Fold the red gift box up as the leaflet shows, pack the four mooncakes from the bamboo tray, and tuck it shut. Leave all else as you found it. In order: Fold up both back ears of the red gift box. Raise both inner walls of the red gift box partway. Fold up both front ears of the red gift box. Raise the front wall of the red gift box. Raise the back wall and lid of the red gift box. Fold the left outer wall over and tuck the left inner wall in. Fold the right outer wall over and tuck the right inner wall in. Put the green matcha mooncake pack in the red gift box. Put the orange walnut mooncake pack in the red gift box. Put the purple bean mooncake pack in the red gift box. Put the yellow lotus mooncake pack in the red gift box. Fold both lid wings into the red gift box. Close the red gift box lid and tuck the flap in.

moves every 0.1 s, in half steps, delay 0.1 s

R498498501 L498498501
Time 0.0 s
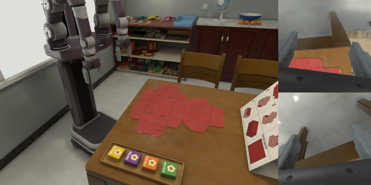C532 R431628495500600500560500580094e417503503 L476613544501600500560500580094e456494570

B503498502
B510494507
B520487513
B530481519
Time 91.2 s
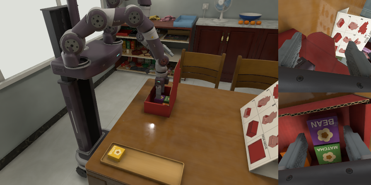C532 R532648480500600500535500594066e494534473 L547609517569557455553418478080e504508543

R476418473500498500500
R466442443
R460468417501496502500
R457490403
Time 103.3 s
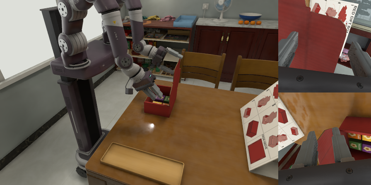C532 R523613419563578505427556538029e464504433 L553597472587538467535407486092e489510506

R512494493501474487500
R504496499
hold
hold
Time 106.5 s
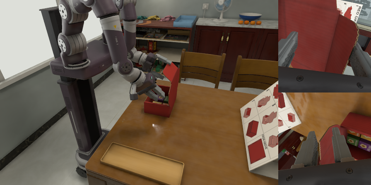C532 R525613418566573515426561528029e465507426 L539609477587536467534407487093e486519500

L481544512
L484542509
L491540506
L500530504
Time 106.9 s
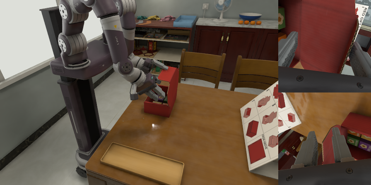C532 R525612418566573515426561528029e465507426 L536618479587537467534407487093e486529494

L500492506503500503500
L502452510505500507493
L511430517505500513500
L520430524506500519495
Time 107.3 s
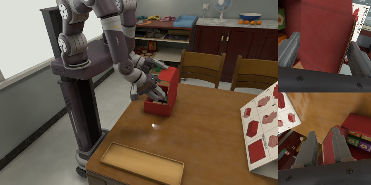C532 R525613418566573515426561528029e465507426 L537611480585542468539409484086e486519500

L523452532510506524500
L521474537513512527494
L520488544511514528500
L520492550508516531494
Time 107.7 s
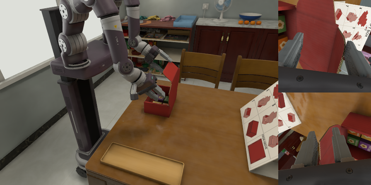C532 R525613418566573515426561528029e465507426 L542604486575557467551418475075e488505513

L522494554500516532500
L522494556493516531494
L524496553488516529500
L524498549483514526495
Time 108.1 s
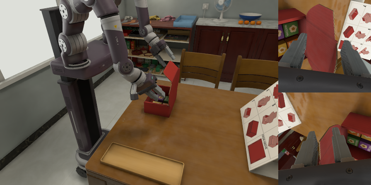C532 R525612418566573515426561528029e465507426 L546603498556572458565431469063e492497530

L522502534482512525500
R501498502503498501503 L520506518484510526495
R506498504513496510500 L517508506489508532500
R512496508521494520500 L516508502495506536495
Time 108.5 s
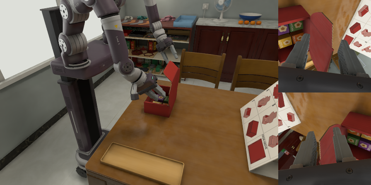C532 R525612419565574518425560528032e465507426 L552604505537576446576442470053e501497540

R516496509525494524500 L516510498499506535500
R516498509525494524500 L517510495497506536496
R515498509526494526500 L517512493495506536500
R513496510528494526500 L517512493495506536495
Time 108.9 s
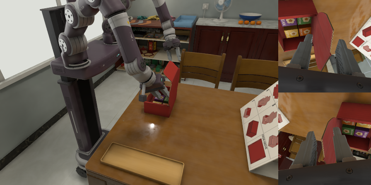C532 R529612420550579534415540534032e469507424 L556607504514581444587463468044e510500541

R513498510528494526500 L519512493495506536500
R515498509528494526503 L518512491495506536495
R515498511528496526500 L518512491494504535500
R513498510524496523500 L517512493493502531500
